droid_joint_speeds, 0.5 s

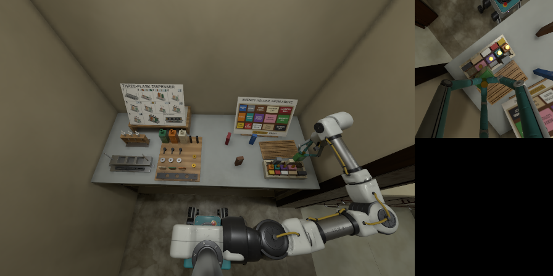R joints 82 82 -71 102 92 -103 -4, 457 -559 247, -5 0 -100, 91 42 -5, 11, tips 0 -11 199, 11 7 199, -10 6 199. Torso joints 409. Base. Camera 52 -10 1098, 50 2 -87, 3 -100 -1

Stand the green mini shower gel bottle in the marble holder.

[-0.31, 0.08, -0.13, -0.15, -0.08, 0.42, 0.00, 0.91, 0.000, 0.000, 0.000, 0.000, 0.000, 0.000, 0.000, 0.000, 0.000, 0.000, 0.000, 0.000, 0.000]
